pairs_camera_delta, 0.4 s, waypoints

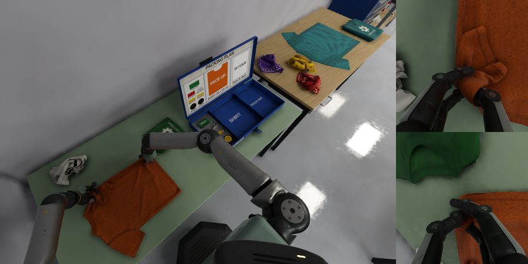R -309 154 1087, -29 38 88, 61 78 -14, 0, tips 0 2 142, 23 -12 140, 0 18 150, -23 -6 142. L -571 332 966, -5 20 98, 62 77 -13, 0, tips 0 0 141, 23 12 140, 0 -12 151, -23 12 140. Base. Camera 1053, 3 -52 -85

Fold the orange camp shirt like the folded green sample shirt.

R: position x=-3 y=+1 z=+7 rotation rx=+0.3 ry=+0.4 rz=-0.2 thumb thumb_x=+0 thumb_y=+19 thumb_z=-13 index index_x=+0 index_y=+0 index_z=+0 middle middle_x=+0 middle_y=-25 middle_z=-11 ring ring_x=+0 ring_y=-3 ring_z=-2 | L: position x=-3 y=+1 z=+7 rotation rx=-0.3 ry=-0.3 rz=+0.1 thumb thumb_x=+0 thumb_y=-14 thumb_z=-9 index index_x=+0 index_y=+1 index_z=+0 middle middle_x=+0 middle_y=+25 middle_z=-11 ring ring_x=+0 ring_y=+1 ring_z=-1 | base forward=+0 left=+0 turn_left=+0.0
